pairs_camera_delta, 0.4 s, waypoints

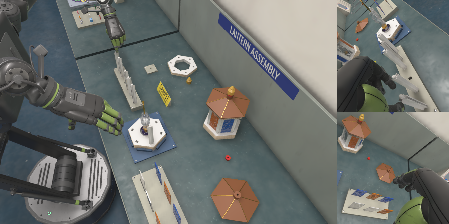R -184 32 642, 0 61 80, 100 -8 6, 96, tips 15 -12 123, 21 106 124, 4 106 125, -13 107 122, -28 104 102. L -256 -311 1238, 1 62 78, -41 -71 57, 14, tips 15 -27 125, 15 -68 125, 6 -44 74, -10 -40 66, -21 -39 59. Base. Camera 1731, 0 -61 -80

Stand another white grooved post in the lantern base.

R: position x=+0 y=+0 z=+0 rotation rx=+0.1 ry=+0.0 rz=+0.0 | L: position x=+1 y=+23 z=+26 grip=+1 thumb thumb_x=+0 thumb_y=+0 thumb_z=+0 index index_x=+0 index_y=+0 index_z=+0 middle middle_x=+0 middle_y=+0 middle_z=+0 ring ring_x=+0 ring_y=+0 ring_z=+0 little little_x=+0 little_y=+0 little_z=+0 | base forward=+0 left=+0 turn_left=+0.0
